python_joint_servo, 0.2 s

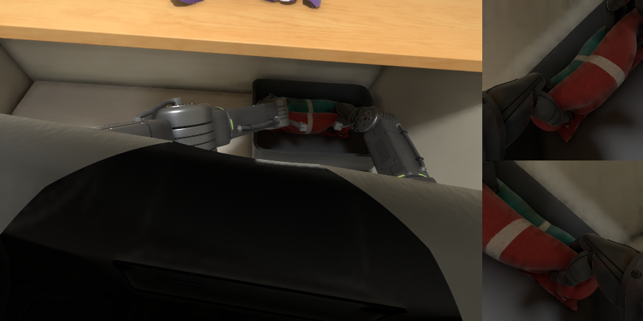R joints 32 15 -16 49 35 -32 -12, 661 -246 29, 18 11 -98, 98 11 19, 21, tips 13 21 105, 18 55 106, 4 55 105, -11 50 102, -23 51 92. L joints 51 -13 -75 23 5 -28 70, 640 -76 28, 18 -11 -98, -97 12 -19, 20, tips 14 -22 105, 18 -55 105, 4 -54 105, -11 -49 103, -23 -50 92. Torso joints 841. Base. Camera 119 20 590, 52 2 -85, 14 -99 7
right.servo_j([0.566, 0.265, -0.271, 0.859, 0.619, -0.562, -0.214])
right.gripper.move(0.021)
right.move_thumb(0.013, 0.021, 0.105)
right.move_index(0.018, 0.055, 0.106)
right.move_middle(0.004, 0.055, 0.105)
right.move_ring(-0.011, 0.050, 0.102)
right.move_little(-0.023, 0.051, 0.092)
left.servo_j([0.894, -0.226, -1.312, 0.405, 0.091, -0.485, 1.215])
left.gripper.move(0.020)
left.move_thumb(0.014, -0.022, 0.105)
left.move_index(0.018, -0.055, 0.105)
left.move_middle(0.004, -0.054, 0.105)
left.move_ring(-0.011, -0.049, 0.103)
left.move_little(-0.023, -0.050, 0.092)
torso.move(0.841)
base.move(0.000, 0.000, 0.000)

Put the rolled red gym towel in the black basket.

right.servo_j([0.568, 0.264, -0.271, 0.854, 0.619, -0.559, -0.216])
right.gripper.move(0.017)
right.move_thumb(0.013, 0.025, 0.105)
right.move_index(0.017, 0.053, 0.105)
right.move_middle(0.004, 0.056, 0.106)
right.move_ring(-0.011, 0.050, 0.103)
left.servo_j([0.894, -0.233, -1.313, 0.387, 0.087, -0.474, 1.220])
left.gripper.move(0.017)
left.move_thumb(0.013, -0.024, 0.105)
left.move_index(0.018, -0.053, 0.105)
left.move_ring(-0.011, -0.049, 0.102)
